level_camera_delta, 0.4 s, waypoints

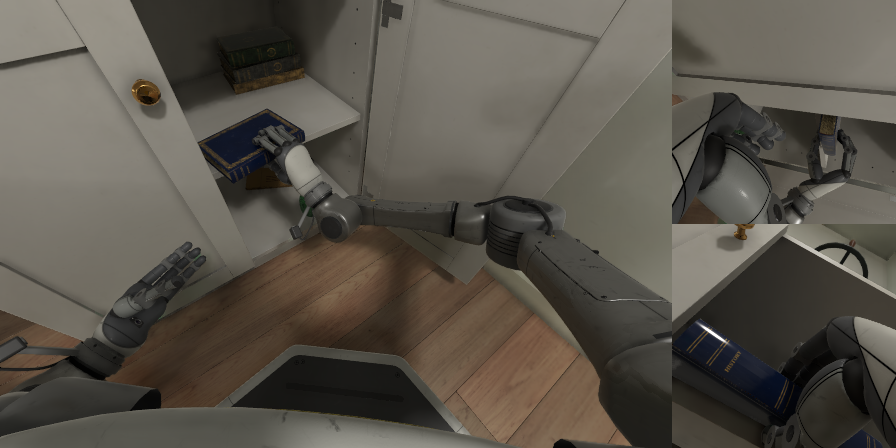R -160 390 505, -71 14 69, -10 -99 10, 31, tips 14 26 134, 25 73 136, 6 73 136, -11 72 132. L -256 404 226, 75 -37 55, 27 -58 -77, 104, tips 9 10 133, 25 -112 135, 7 -113 135, -11 -113 131. Camera 408, 0 79 61, 100 0 0

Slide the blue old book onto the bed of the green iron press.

R500501500500500500481t503532489i498481494m500489496r500494498 L500500500500500500500
